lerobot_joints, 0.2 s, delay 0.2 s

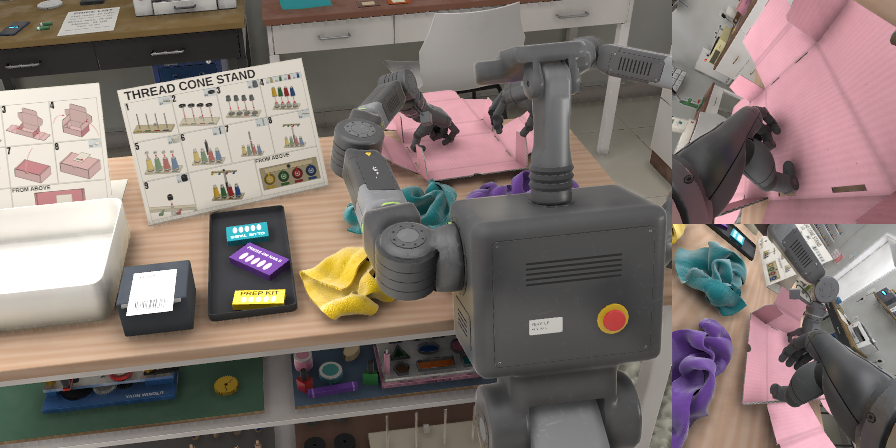R joints 136 42 -108 91 126 -48 -32, 599 -103 113, 15 8 -98, 33 93 13, 37, tips 15 21 125, 21 73 126, 4 73 125, -13 74 122, -27 76 109. L joints 113 10 -100 39 122 -56 -54, 749 38 0, 17 5 -98, -31 95 -1, 30, tips 16 -16 107, 16 -78 107, 6 -44 74, -10 -40 66, -22 -39 60. Torso joints 103. Base. Camera -812 390 856, 83 -5 -56, -10 -99 -5
{"right_j1.pos": 135.9, "right_j2.pos": 41.7, "right_j3.pos": -108.2, "right_j4.pos": 91.3, "right_j5.pos": 126.2, "right_j6.pos": -48.4, "right_j7.pos": -31.7, "right_grip.pos": 38, "right_thumb_x.pos": 14.7, "right_thumb_y.pos": 21.0, "right_thumb_z.pos": 124.7, "right_index_x.pos": 21.1, "right_index_y.pos": 72.8, "right_index_z.pos": 125.5, "right_middle_x.pos": 4.2, "right_middle_y.pos": 72.9, "right_middle_z.pos": 125.4, "right_ring_x.pos": -12.6, "right_ring_y.pos": 74.0, "right_ring_z.pos": 121.8, "right_little_x.pos": -27.3, "right_little_y.pos": 76.1, "right_little_z.pos": 109.3, "left_j1.pos": 113.3, "left_j2.pos": 10.0, "left_j3.pos": -99.5, "left_j4.pos": 39.0, "left_j5.pos": 122.5, "left_j6.pos": -56.5, "left_j7.pos": -53.6, "left_grip.pos": 31, "left_thumb_x.pos": 16.1, "left_thumb_y.pos": -16.1, "left_thumb_z.pos": 106.8, "left_index_x.pos": 15.9, "left_index_y.pos": -77.9, "left_index_z.pos": 107.4, "left_middle_x.pos": 6.0, "left_middle_y.pos": -43.9, "left_middle_z.pos": 74.4, "left_ring_x.pos": -9.9, "left_ring_y.pos": -40.2, "left_ring_z.pos": 66.1, "left_little_x.pos": -21.7, "left_little_y.pos": -39.2, "left_little_z.pos": 60.0, "t1.pos": 103.4, "forward.pos": 0.0, "left.pos": 0.0, "turn_left.pos": 0.0}

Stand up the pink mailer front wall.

{"right_j1.pos": 148.5, "right_j2.pos": 38.8, "right_j3.pos": -122.9, "right_j4.pos": 103.9, "right_j5.pos": 108.3, "right_j6.pos": -29.3, "right_j7.pos": 6.1, "right_grip.pos": 45, "right_thumb_x.pos": 14.7, "right_thumb_y.pos": 17.5, "right_thumb_z.pos": 124.7, "right_index_x.pos": 21.1, "right_index_y.pos": 76.3, "right_index_z.pos": 125.6, "right_middle_x.pos": 4.2, "right_middle_y.pos": 76.4, "right_middle_z.pos": 125.5, "right_ring_x.pos": -12.6, "right_ring_y.pos": 76.5, "right_ring_z.pos": 121.8, "right_little_x.pos": -27.3, "right_little_y.pos": 78.5, "right_little_z.pos": 109.3, "left_j1.pos": 113.0, "left_j2.pos": 9.8, "left_j3.pos": -99.9, "left_j4.pos": 38.9, "left_j5.pos": 122.2, "left_j6.pos": -56.6, "left_j7.pos": -53.6, "left_grip.pos": 33, "left_thumb_x.pos": 16.7, "left_thumb_y.pos": -15.7, "left_thumb_z.pos": 106.9, "left_index_x.pos": 15.9, "left_index_y.pos": -80.6, "left_index_z.pos": 109.4, "left_middle_x.pos": 6.0, "left_middle_y.pos": -43.9, "left_middle_z.pos": 74.8, "left_ring_x.pos": -9.9, "left_ring_y.pos": -40.9, "left_ring_z.pos": 65.9, "left_little_x.pos": -21.5, "left_little_y.pos": -39.2, "left_little_z.pos": 60.1, "t1.pos": 102.9, "forward.pos": 0.1, "left.pos": -0.1, "turn_left.pos": 0.0}
